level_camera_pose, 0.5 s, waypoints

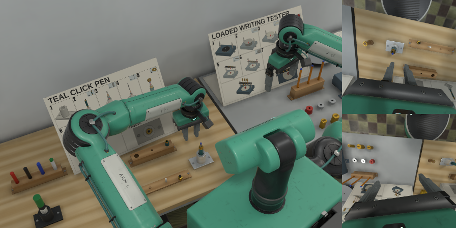R 323 965 1011, 0 100 0, -79 0 -61, 110. L 13 1079 875, -1 100 0, -92 -1 -40, 28. Camera 2035, -4 74 67, 100 5 0
R581741503500600500421500439110 L503770469499600500408499460028

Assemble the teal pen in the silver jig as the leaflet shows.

L484778477499600500408499460028
